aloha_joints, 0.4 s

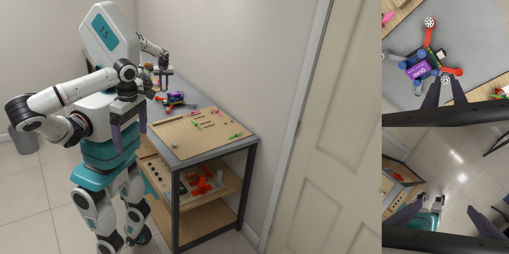R joints 155 42 -113 106 -39 102 -121, 318 -194 403, 0 0 -100, 0 -100 0, 128. L joints 52 144 -108 84 -56 51 -132, -127 732 112, -8 14 -99, -85 -53 0, 26. Torso joints 396. Base. Camera 881 -875 1020, -37 75 -54, 89 46 3
[0.902, 2.519, -1.889, 1.460, -0.982, 0.898, -2.299, 0.21, 2.711, 0.741, -1.970, 1.852, -0.688, 1.772, -2.110, 1.00, 0.396, 0.000, 0.000, 0.000]

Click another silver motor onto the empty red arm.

[1.038, 2.486, -2.042, 1.289, -0.967, 0.896, -2.350, 0.01, 2.711, 0.741, -1.970, 1.852, -0.689, 1.772, -2.110, 1.00, 0.396, 0.000, 0.000, 0.000]
